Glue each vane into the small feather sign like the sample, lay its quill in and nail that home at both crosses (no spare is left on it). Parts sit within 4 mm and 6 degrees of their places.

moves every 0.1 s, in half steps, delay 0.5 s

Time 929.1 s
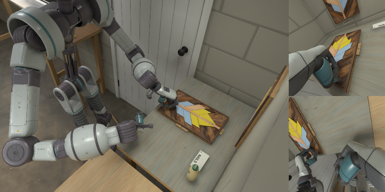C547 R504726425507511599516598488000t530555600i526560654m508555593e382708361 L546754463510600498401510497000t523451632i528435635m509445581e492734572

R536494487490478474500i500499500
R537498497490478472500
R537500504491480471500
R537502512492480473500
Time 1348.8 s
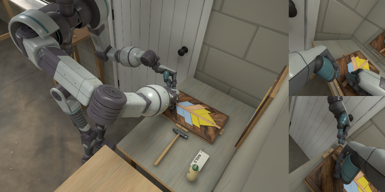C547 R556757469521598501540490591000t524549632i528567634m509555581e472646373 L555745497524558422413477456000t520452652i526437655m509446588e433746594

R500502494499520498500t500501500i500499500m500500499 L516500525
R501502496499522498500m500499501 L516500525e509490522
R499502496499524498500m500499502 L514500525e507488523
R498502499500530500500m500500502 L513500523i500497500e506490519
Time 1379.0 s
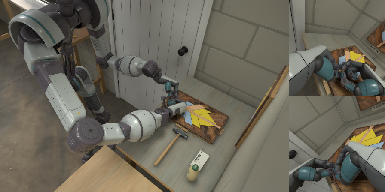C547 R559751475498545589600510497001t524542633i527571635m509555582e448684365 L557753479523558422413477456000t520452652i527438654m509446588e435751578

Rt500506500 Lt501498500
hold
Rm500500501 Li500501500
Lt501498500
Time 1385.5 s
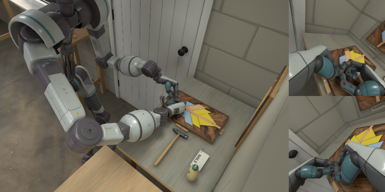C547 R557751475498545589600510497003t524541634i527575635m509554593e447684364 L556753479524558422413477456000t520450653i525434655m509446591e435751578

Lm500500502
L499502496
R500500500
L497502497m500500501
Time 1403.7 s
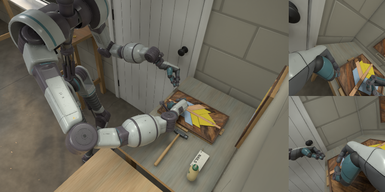C547 R555746468482558579593483534004t524540633i527576635m509554593e444694368 L562745508524558422413477456000t520453653i526437655m509446590e437741604

R501500504492472479500
R501502502490472480500
R501500502489472478500
R501500502491472478500
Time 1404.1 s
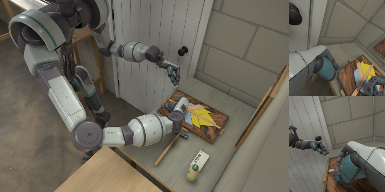C547 R556747468476566571580471553004t524540633i527576635m509554593e449695372 L562745508524558422413477456000t520453653i526437655m509446589e437741604

R499502504492472479500e530486516
R501502502490472480500
R501500502489472478500
R499502502491472478500 Li500496500
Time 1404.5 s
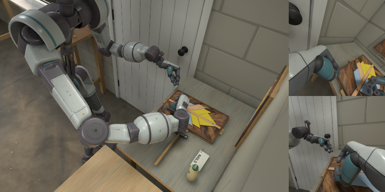C547 R556747468474575561561463570004t524540633i527576635m509554593e455694377 L562745508524558422413477456000t520453653i526437655m509446589e436742603

R499502502492472479500
R499500502490472480500 Lt500498499
R501500502489472478500
R499502502491472478500e522480512
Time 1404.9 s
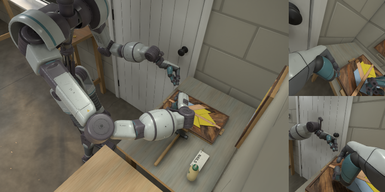C547 R556747468475582551539460583004t524540633i527576635m509554593e461692380 L562745508524559422413477456000t520453653i526437655m509446589e437742603

R497504503492472479500 Lm500500499
R498502501490472480500 Lt501497499
R499504502489472478500
R499502502489472478500
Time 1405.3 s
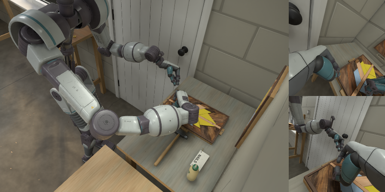C547 R556748467480589541514461591004t524540633i527576635m509554593e465690384 L562745508524558422413477456000t520453653i527437655m509446589e437742603

R497502503491472478500 Li500497500
R496502501491472478500
R496502501490474480500e513480500
R498502501490474480500
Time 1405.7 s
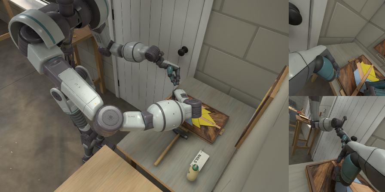C547 R555749467487594532489467594004t524540633i527576635m509554593e469686386 L562745508524559422413477456000t520453652i527437655m509446588e436742603

R498504501492474479500
R498504501492476481500t500499500i499501500
R498508501494484487500t500498500i499502500
R498514501496490493500
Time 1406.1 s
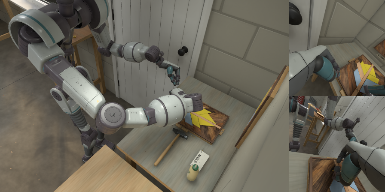C547 R555750468498597524465477591004t524540633i527576635m509554593e471683387 L562745508524558422413477456000t520453652i527437655m509446588e436742603

R498524501i500501500
R500526500
R500518500
hold
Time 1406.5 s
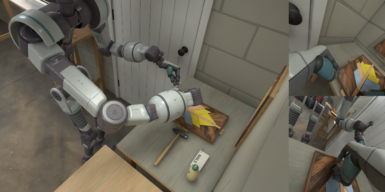C547 R555751467508598518446489584005t524540633i526576635m509554593e473681387 L562745508524558422413477456000t520453652i527437655m509446588e436742603

hold
R500500500
hold
hold
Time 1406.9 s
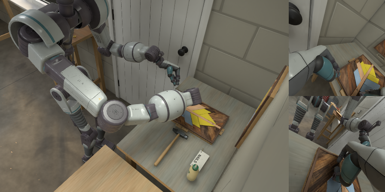C547 R555756467510598518444491582007t524539633i526578635m509554593e473684388 L562745508523559422413477456000t520453652i527437655m509446588e436742604

R502498499
R502498501
hold
hold
hold
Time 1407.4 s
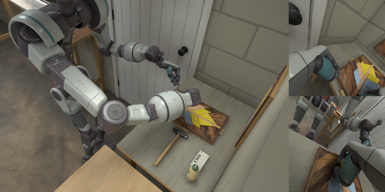C547 R555756467510598518444491582007t524539633i526578635m509554593e473684388 L562745508524558422413477456000t520453652i527437655m509446588e436742604

R499502496e501494496
R496504493
R498506494
R499508498 Li500496500
R500506500
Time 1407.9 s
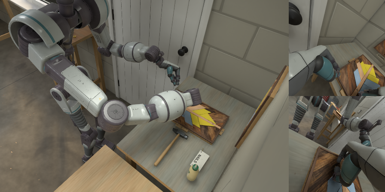C547 R556755468510598518444491582007t524539633i526578635m509554593e473684389 L562745508524558422413477456000t520453652i527437655m509446588e436742604

hold
hold
R499506502t500504500i500496500
Rt500505500i500495500
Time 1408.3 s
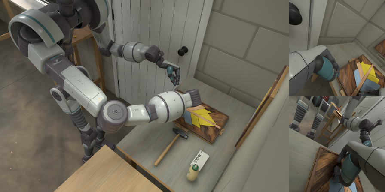C547 R555756467510598518444491582007t524539633i526578635m509554593e473683388 L562745508524558422413477456000t520453652i527437655m509446588e436742603

R499508502i500495500
Rt500503501i500495500
Ri501495500
Rt501503500i501495500
Rt501504500i501495500
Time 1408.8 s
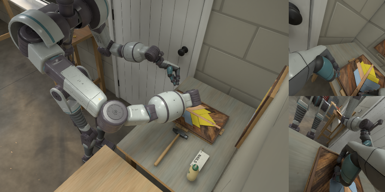C547 R555757467510598517444491582002t524542633i527575636m509554593e472683388 L562745508523559422413477456000t520453652i527437655m509446588e436742604

Rt500504500
Rt500505500
Rt500505499
Rt501501499i500499500
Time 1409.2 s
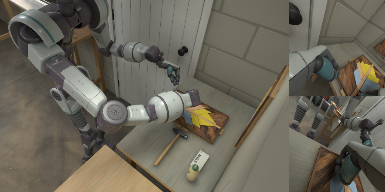C547 R555757467510598517444491582000t524544633i528569635m509554593e472683388 L562745508524558422413477456000t520453652i527437655m509446588e436742604

Rt501502498i500497499m500500498
Rm500499496
Rt501503498
Ri501497499m500500496
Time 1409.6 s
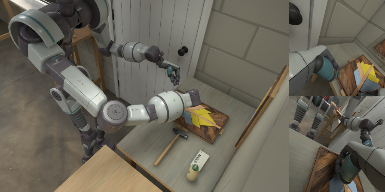C547 R555757467510598517444491582000t524548634i528566635m509554593e472683388 L562745508524558422413477456000t520453652i527437655m509446588e436742604

R502504499m500500496
R502502499
Rm500500496
hold
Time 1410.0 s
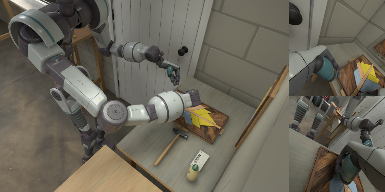C547 R555757467510598517444491582000t524547633i528565635m509553589e473683388 L562745508524558422413477456000t520453652i527437655m509446588e436742604

R499500498
Rm500501498
hold
hold
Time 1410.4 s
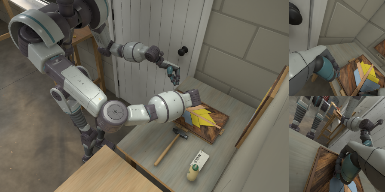C547 R555757467510598517444491582000t524547633i528566635m509554585e473683388 L562745508524558422413477456000t520453652i527437655m509446588e436742604

R501500502
R501498502
hold
R500496500
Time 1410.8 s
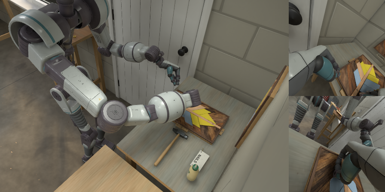C547 R555757467510598518444491582000t524547633i528565635m509555582e472683388 L562745508524558422413477456000t520453652i527437655m509446588e437742604

R500496500
R500494500
R500492500
R500490500
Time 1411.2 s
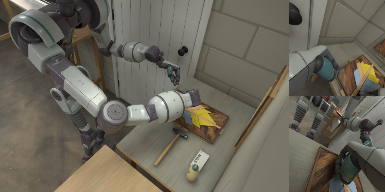C547 R555756467510598518444491582000t524547633i528565635m509555582e473683388 L562745508524558422413477456000t520453652i527437655m509446588e437742604

R500490500
R498492501
R500494500
hold
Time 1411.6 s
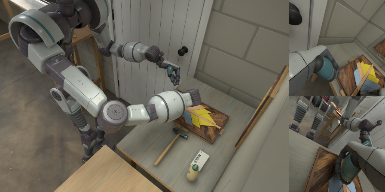C547 R555755467510598518444491582000t524547633i528565635m509555582e473683388 L562745508524558422413477456000t520453652i527437655m509446588e437742604

hold
hold
R501484504
R502468506501502502500
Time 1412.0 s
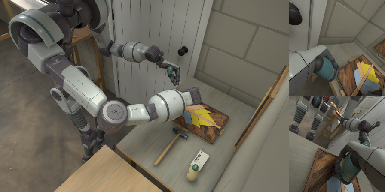C547 R555753467510598518444491582000t524547633i528565635m509555582e473682387 L562745508524558422413477456000t520453652i527437655m509446588e436742604

R504470505504508505500e503486495
R503488503506516513500
R504496501508524519500
R504498501508528521500
R504498501508530521500
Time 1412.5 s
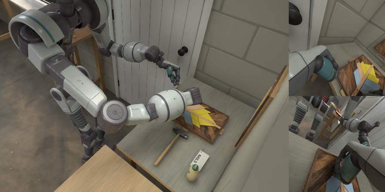C547 R555751467510598518444491582000t524547633i528565635m509555582e473681387 L562745508523558422413477456000t520453652i527437655m509446588e437742604

R502498501508530521500
R504498499510528520500
R504498499510528520500t500503499i500496498m500501499e488510493
R504500501509530522500
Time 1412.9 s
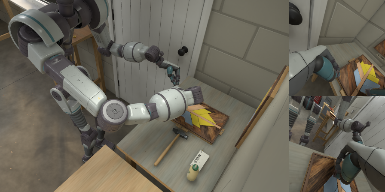C547 R556748468502598521457482589000t524547633i528565635m509555582e472682387 L562745508523558422413477456000t520453652i527437655m509446588e436742604

R505498503508530521500
R502500501510528520500
R502500501510528520500
R504498501508530521500
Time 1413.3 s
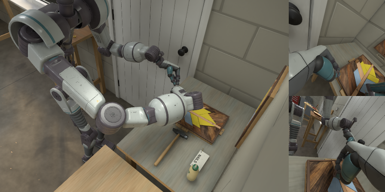C547 R556747469492596528481471594000t524547633i528565635m509555582e470685386 L562745508524558422413477456000t520453652i527437655m509446588e436742604

R502500501508530521500e480510483
R502500501510530520500
R502502501511530522500
R502500501509528522500
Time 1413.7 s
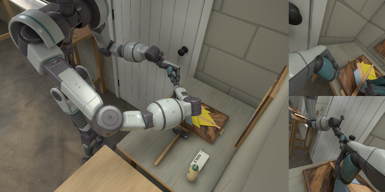C547 R557746469484592536506464593000t524547634i528565635m509556581e466688384 L562745508523558422413477456000t520453652i527437655m509446588e436741604

R503498503508528521500
R502500501508530521500
R500502500508530521500e473506479
R501500502510530520500
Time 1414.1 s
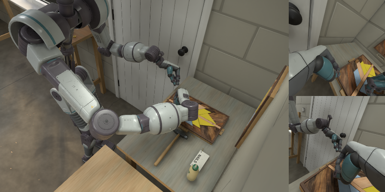C547 R557746470478586546532462587000t524547634i528565635m509556581e462691381 L562745508523558422413477456000t520453652i527437655m509446588e436742604

R502500501510530520500
R501502502508528521500
R501500502508528521500e479496479
R502500501508530521500
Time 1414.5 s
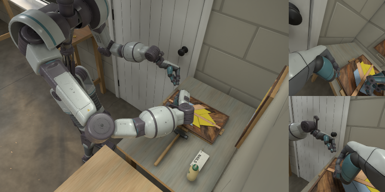C547 R558746471476579556556465575000t524547634i528565635m509556581e457692377 L562745508523558422413477456000t520453652i527437655m509446588e436742604

R501502502508530521500
R501500502508530521500 L498502494
R500502500508530521500 L498504488
R500502500510530520500e487480479 L496506478
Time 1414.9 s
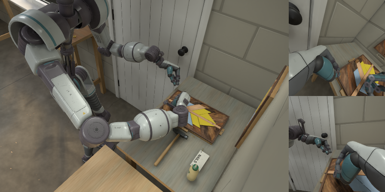C547 R558745472477572565576471559000t524547634i528565635m509556581e452693373 L562745508523558422413477456000t520453652i527437655m509446588e436742604

R498504501510530520500 L493508469
R499502502508528521500 L491510461
R499502502506528521500 L491514457
R501502502506528521500 L490514453e497516461
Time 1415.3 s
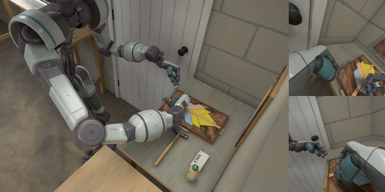C547 R558745473481564574590481539000t524547634i528565635m509556581e448691369 L562745507523558422413477456000t520453652i527437655m509446588e436742602

R499502502508528521500 L490514451e497516461
R499502502507522517500 L490514451e496516459
R498504501503516512500 L491514455e494516460
R503508503502508506500 L491512461e496512466
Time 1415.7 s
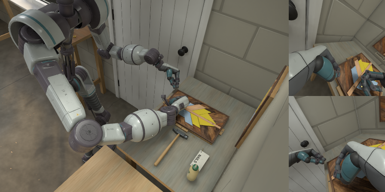C547 R559745473489557582598495517000t524547634i528565635m509556581e448683364 L560747500523558422413477456000t520453652i527437655m509446588e436745596

R504518505 L492512465e496510472
R502524506 L495508475e496506478
R502518501 L497502484e498504486
R500512500 L498500492e498502494
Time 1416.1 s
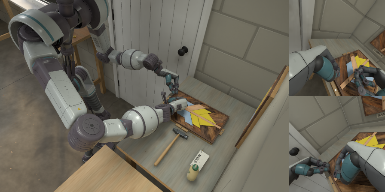C547 R559746474497551586600508499000t524547634i528565635m509556581e452672362 L558750490524558422413477456000t520453652i527437655m509446588e435749587

L498504499e499502498
hold
hold
hold
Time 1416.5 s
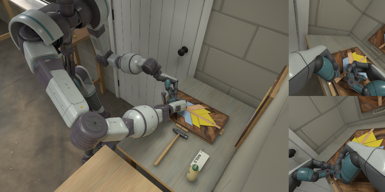C547 R559749475498551586600509497000t524547634i528565635m509556581e453675364 L557752484524558422413477456000t520453652i527437655m509446588e435750582

hold
R510500497
R519498492
R524498491
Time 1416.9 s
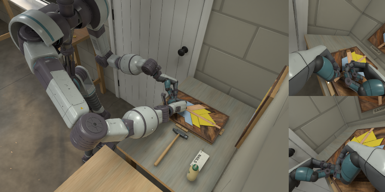C547 R559750475498551586600509497000t524547634i528565635m509556581e453676364 L557753483524558422413477456000t520453652i527437655m509446588e434750582

R523498493
R513498496
hold
R500500500
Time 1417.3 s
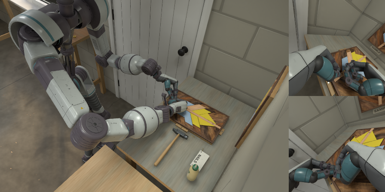C547 R561750474498551586600509497000t524547634i528565635m509556581e453677364 L557753483524558422413477456000t520453652i527437655m509446588e434750582

R500502500500502500500
hold
hold
R509498502
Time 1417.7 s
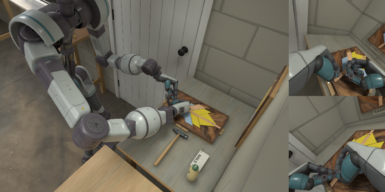C547 R564750473498551586600509497000t524547634i528565635m509556581e454678365 L557753483524558422413477456000t520453652i527437655m509446588e434750582

R515498502
R513500500
hold
hold
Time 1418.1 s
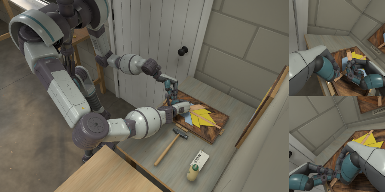C547 R564750473499551586599509496000t524547634i528565635m509556581e454677365 L557753483524558422413477456000t520453652i527437655m509446588e434750582

hold
hold
R492502502502500501500
R487502504504500501500
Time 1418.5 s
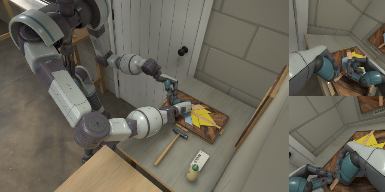C547 R567750473498551586599510496000t524547634i528565635m509556581e455678366 L557753483523558422413477456000t520453652i527437655m509446588e434750582

R482504503507500502500
R484500503507502502500
R484502503507502502500
R483504505509500502500
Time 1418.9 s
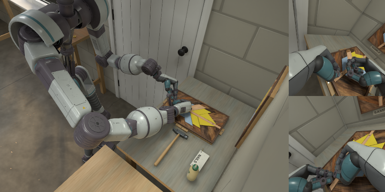C547 R566750473498550587599510496000t524547634i528565635m509556581e455678366 L557753483524558422413477456000t520453652i527437655m509446588e434750582

R483504505509500502500
R485502505507500502500
R492498502
R496504501
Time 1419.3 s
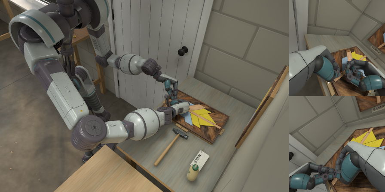C547 R562750474498546589599511496000t524547634i528565635m509556581e451682365 L557752483524558422413477456000t520453652i527437655m509446588e434750582

hold
R500500500
hold
L500500494
